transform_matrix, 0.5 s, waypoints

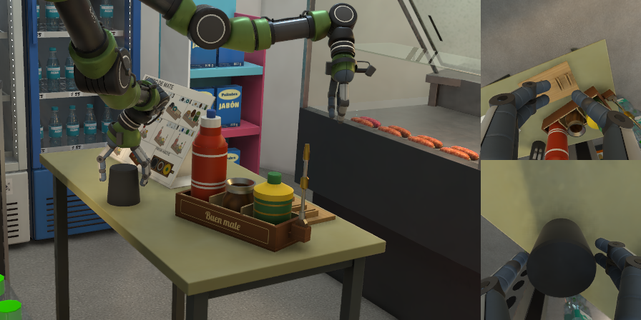R 201 352 65, 0 0 -100, 97 -25 0, 95, tips 0 -57 146, 12 56 147, -12 55 147. L 739 233 274, 0 0 -100, -5 -100 0, 29, tips 0 24 146, 12 -22 146, -12 -23 147. Base. Camera 250 -1530 666, 13 95 -28, 99 -12 5
right matrix: 0.254 0.967 -0.002 0.201 0.967 -0.254 -0.001 0.352 -0.002 -0.002 -1.000 0.065; gripper: 0.095; thumb: 0.000 -0.057 0.146; index: 0.012 0.056 0.147; middle: -0.012 0.055 0.147
left matrix: 0.999 -0.046 -0.001 0.739 -0.046 -0.999 0.003 0.233 -0.001 -0.003 -1.000 0.274; gripper: 0.029; thumb: 0.000 0.024 0.146; index: 0.012 -0.022 0.146; middle: -0.012 -0.023 0.147
base: 0.000 0.000 0.000

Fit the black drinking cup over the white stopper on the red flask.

right matrix: 0.254 0.967 -0.001 0.201 0.967 -0.254 0.000 0.352 0.000 -0.001 -1.000 0.057; middle: -0.012 0.056 0.147
left matrix: 0.999 -0.046 -0.002 0.739 -0.046 -0.999 -0.003 0.234 -0.002 0.003 -1.000 0.273; gripper: 0.030; thumb: 0.000 0.024 0.145
